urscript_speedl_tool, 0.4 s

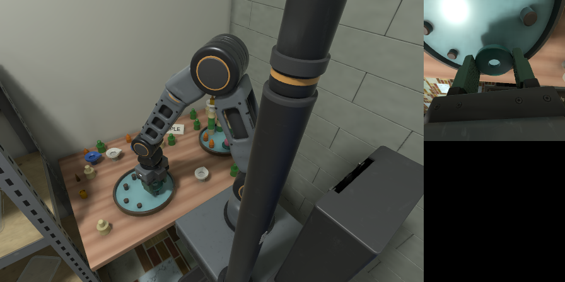R -172 638 518, -1 100 1, 60 0 80, 51. Base. Camera 704, 2 65 76, 100 -4 0

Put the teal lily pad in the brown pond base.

speedl(in_tool([-0.005, -0.002, 0.001, 0.00, 0.00, 0.00]), a=5)
rq_move(136)
set_base([0.000, 0.000, 0.000])
